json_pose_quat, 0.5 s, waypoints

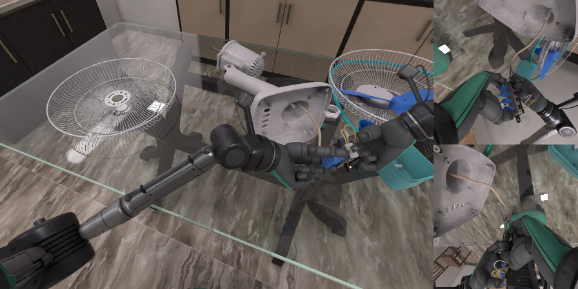R 456 -153 158, -33 92 -22, 18 -16 -97, 0, tips 17 38 106, 20 52 107, 7 45 63, -10 44 56, -22 42 50. L 419 -148 183, 12 -99 11, -27 8 96, 54, tips 12 -12 124, 26 -84 125, 6 -78 125, -10 -43 56, -22 -41 51. Camera 128 16 542, 62 14 -77, 20 -98 -2
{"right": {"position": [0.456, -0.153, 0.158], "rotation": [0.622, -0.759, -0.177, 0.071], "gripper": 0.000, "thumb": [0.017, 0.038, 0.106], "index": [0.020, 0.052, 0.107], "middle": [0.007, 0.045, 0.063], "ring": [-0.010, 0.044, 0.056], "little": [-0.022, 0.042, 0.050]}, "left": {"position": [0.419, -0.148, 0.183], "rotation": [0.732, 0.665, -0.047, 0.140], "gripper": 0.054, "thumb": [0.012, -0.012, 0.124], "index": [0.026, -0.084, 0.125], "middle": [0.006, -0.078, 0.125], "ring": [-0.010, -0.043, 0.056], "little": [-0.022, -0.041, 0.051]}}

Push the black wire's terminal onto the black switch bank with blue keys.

{"right": {"position": [0.457, -0.148, 0.161], "rotation": [0.571, -0.801, -0.169, 0.063], "thumb": [0.019, 0.046, 0.102], "index": [0.021, 0.043, 0.103], "ring": [-0.010, 0.043, 0.056], "little": [-0.022, 0.042, 0.051]}, "left": {"position": [0.420, -0.144, 0.188], "rotation": [0.778, 0.608, -0.064, 0.140], "gripper": 0.039, "thumb": [0.018, -0.055, 0.111], "index": [0.022, -0.057, 0.120], "middle": [0.006, -0.061, 0.119]}}
